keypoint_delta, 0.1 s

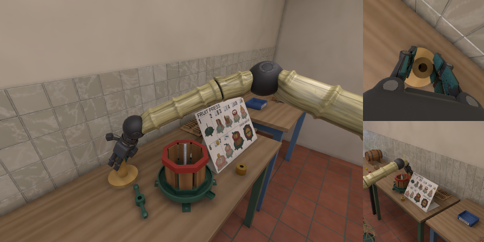R -289 483 568, -50 85 19, 36 0 93, 41. Base. Camera 575, -1 45 89, 100 2 0

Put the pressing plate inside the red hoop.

R501495500504501509497501490 B500500500
